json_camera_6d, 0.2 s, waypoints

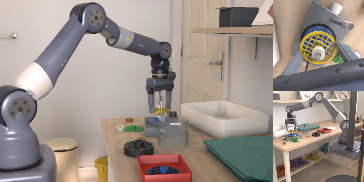R 93 66 1433, 1 99 16, -72 12 -68, 84. Camera 391, 0 -99 -16
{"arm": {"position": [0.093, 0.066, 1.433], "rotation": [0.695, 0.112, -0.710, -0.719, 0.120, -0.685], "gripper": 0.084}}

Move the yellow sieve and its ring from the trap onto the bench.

{"arm": {"position": [0.093, 0.036, 1.428], "rotation": [0.695, 0.111, -0.710, -0.719, 0.121, -0.685], "gripper": 0.074}}
